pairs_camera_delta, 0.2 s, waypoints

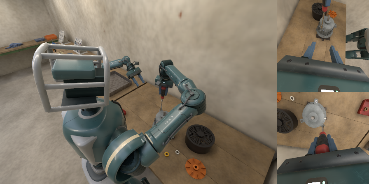R 167 7 848, 3 76 65, -93 -22 31, 29. L 16 -68 978, 53 85 -2, -76 46 -46, 48. Base. Camera 869, -10 -79 -61

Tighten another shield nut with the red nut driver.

R: position x=+1 y=+0 z=+0 rotation rx=-0.2 ry=-1.2 rz=-0.9 grip=-29 | L: position x=+0 y=+0 z=+0 | base forward=+0 left=+0 turn_left=+0.0
